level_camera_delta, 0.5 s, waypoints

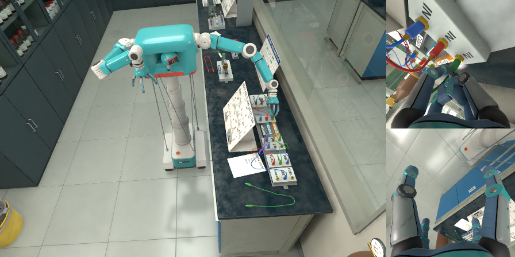R -382 936 1238, 0 100 0, 100 0 3, 126, tips 0 -73 123, 72 0 123, 0 72 123, -72 0 123. L 461 1302 1259, -1 70 -71, -2 71 70, 0, tips 0 -17 96, 7 0 123, 0 17 68, -11 0 125. Base. Camera 2226, -6 74 67, 100 8 0

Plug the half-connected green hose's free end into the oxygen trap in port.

R500500500t500500500 L502497500500500500500t500494489i502500500m500501511r509500496
